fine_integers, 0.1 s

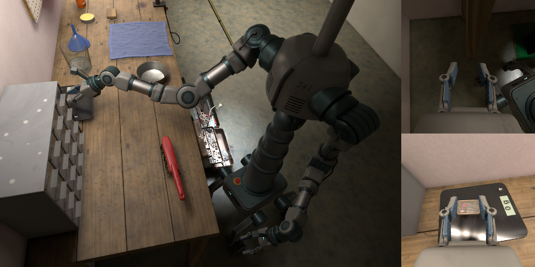R 729 -553 955, 77 -38 -51, -44 -90 0, 45. L 353 278 637, 57 -30 -76, -47 -88 -1, 46. Base. Camera 739 410 1837, -35 -48 -80, -85 53 6
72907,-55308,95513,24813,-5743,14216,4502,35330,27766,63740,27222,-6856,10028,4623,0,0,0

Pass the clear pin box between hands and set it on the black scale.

72922,-55479,95093,24813,-5742,14216,4145,35334,27790,63731,27209,-6846,10031,4624,3,-4,0
